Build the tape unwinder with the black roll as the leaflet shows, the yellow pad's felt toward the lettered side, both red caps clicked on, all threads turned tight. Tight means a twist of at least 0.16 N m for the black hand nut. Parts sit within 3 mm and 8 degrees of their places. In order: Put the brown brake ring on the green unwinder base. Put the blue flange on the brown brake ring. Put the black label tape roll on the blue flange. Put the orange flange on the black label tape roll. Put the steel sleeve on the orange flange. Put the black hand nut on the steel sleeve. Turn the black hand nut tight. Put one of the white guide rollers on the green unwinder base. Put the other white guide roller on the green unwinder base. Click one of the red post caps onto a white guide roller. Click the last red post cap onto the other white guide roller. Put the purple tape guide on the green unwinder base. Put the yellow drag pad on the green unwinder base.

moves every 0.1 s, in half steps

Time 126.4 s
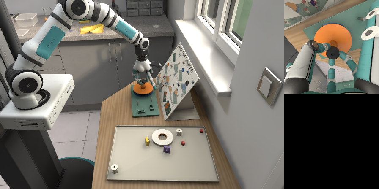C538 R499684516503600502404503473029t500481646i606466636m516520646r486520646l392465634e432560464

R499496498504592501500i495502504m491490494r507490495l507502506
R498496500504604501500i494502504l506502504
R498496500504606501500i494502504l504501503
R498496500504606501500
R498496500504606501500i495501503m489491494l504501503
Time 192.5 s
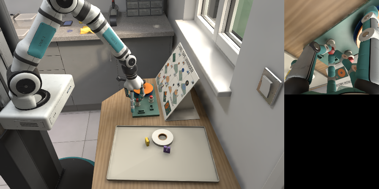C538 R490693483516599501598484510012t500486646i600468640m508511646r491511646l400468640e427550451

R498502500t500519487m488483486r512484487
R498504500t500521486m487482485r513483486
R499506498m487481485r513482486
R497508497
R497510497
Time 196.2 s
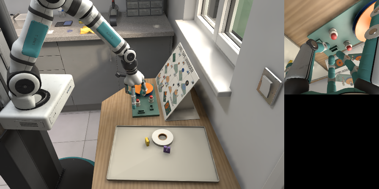C538 R493680477519598505596480519025t500479646i612464630m512517646r488517646l390464631e421544445

R526470434504474484500
R526482434502474482500
R523490438498474481500
R523494440496476483500
R522496442496478485500
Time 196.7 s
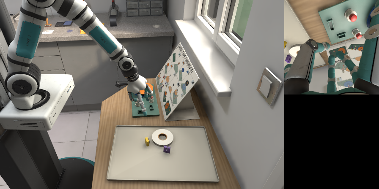C538 R500677461532594511585466540025t500479646i613464630m512517646r488517646l388464629e417540436

R522496444495478486500
R520498443493478488500
R523498438488478491500
R527500430485474494500
R535500414482468500500
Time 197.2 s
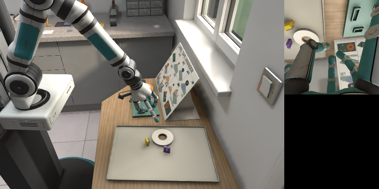C538 R508677444537592510571465561025t500479646i613464630m512517646r488517646l388464629e419541430

R543502399476462506500
R547502392476458515500
R549504390477458525500
R549508390480458532500i500500499
R546516394484458533500
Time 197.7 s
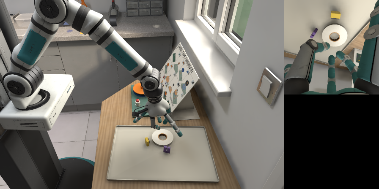C538 R520679416515599503545491589025t500479646i612464630m512517646r488517646l388464629e432548421

R541528407491462531500
R533538424494470523500i504499496
R520544453497482514500i504498496
R507540479497492503500
R499522496
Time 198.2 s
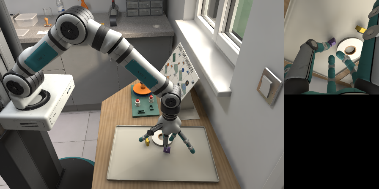C538 R526689402500600500528500596025t500479646i611464631m512517646r488517646l388464629e447563414

R498506501
hold
R500498500500500500500
hold
hold
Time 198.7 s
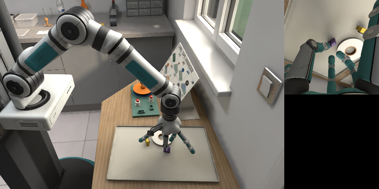C538 R526690402500600500528500596025t500479646i611464631m512517646r488517646l388464629e447563414

R500522498500504500500
R502546499500506500500
R500554498
R498540500
R498520500500500498500
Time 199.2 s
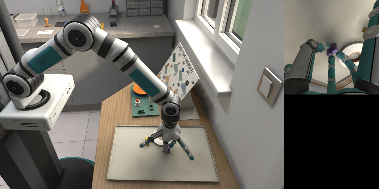C538 R527700402499600500530500595025t500479646i611464631m512517646r488517646l388464629e452568413

R498506500
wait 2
Rt500503500m498497500r502498500
Rt500504500m497496500r502497500
Rt500504500r502497500
Rt500504500m497496500r503496500
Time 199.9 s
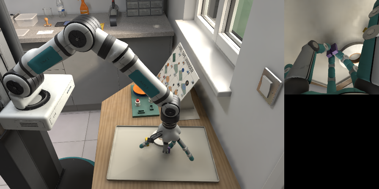C538 R527700402500600500530500595018t500483646i611464631m510514647r489515646l388464629e452569413

Rt500504500m497496500
Rt500504500m497496500r503496500
Rt500505500i501500499m497495500r503496500
Rt500505500m497495500r503496500
Rt500503499m498497498r502498499
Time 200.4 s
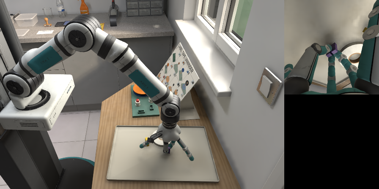C538 R527700402500600500530500595009t500487647i611464631m507510648r492511648l388464629e452569413

Rt500508494i500501500m495492493r505493494l502500502
Rt500515490i497501502m491488490r508488491l504501504
Rt500517488i495502504m490487489r509488490l506502505
R498484500t500516490i495501504m491488491r508489492l506502505
R498462500i497501503l506502505
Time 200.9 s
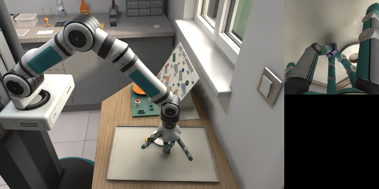C538 R527699402500600500530500595006t500489646i602467638m506509646r493510646l393465634e451568413

R490442514500498500500i498500501l506502505
R478430540500494500500l506502504
R465438570500488500500i497501502l506502504
R453458592500484500500i496502503l506502504
R447478607500480502500i495502503l507502504
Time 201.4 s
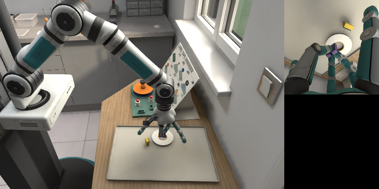C538 R521686413500600500525500597006t500489646i599468640m506509646r493510646l400468639e442556420

R446488611501480502500i497501501l507502504
R444492612502480500500l506502503
R443492610502480500500i498501501l506502503
R445492610500480500500i495501502
R445494610502480500500
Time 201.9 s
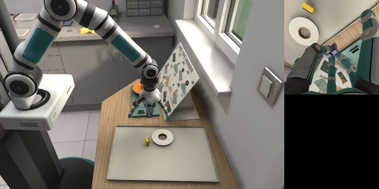C538 R507683442500600500506500600006t500489646i595469642m506509646r493510646l409470644e433549433

R448504605502482500500
R453516593502484500500i498501501
R465532570502488500500
R481542537502494500500
R491536510
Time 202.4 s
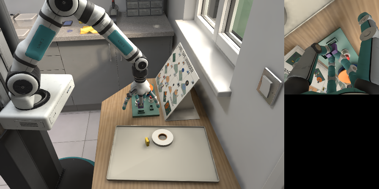C538 R496689467500600500492500600006t500489646i590471645m506509646r493510646l411471645e432550443

R496518501
hold
R498498500500498500500
hold
R499498498
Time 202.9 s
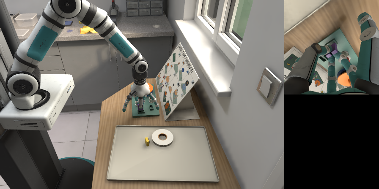C538 R495692467500600500491500600006t500489646i589471645m506509646r493510646l411471645e433552444

R500498498500504500500
R502498499500508500500
R504500501500508500500
R502504500
R500508500
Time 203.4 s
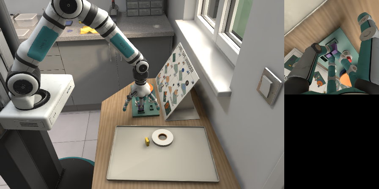C538 R496692468500600500496500600006t500489646i589471645m506509646r493510646l411471645e434552444

R499510498
R499510498
R499510498
R498510500
R498510500m493487492r508488492
